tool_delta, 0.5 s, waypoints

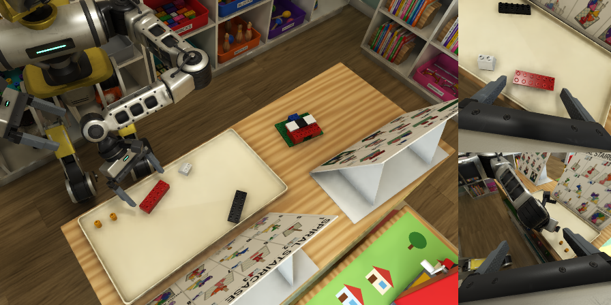R -375 664 496, 82 57 5, 19 -19 -96, 110. L -192 845 445, 49 82 -30, -52 0 -86, 109. Camera 902, 3 83 55, 100 -4 0

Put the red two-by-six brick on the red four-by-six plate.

R500500500 L506499509500500500500
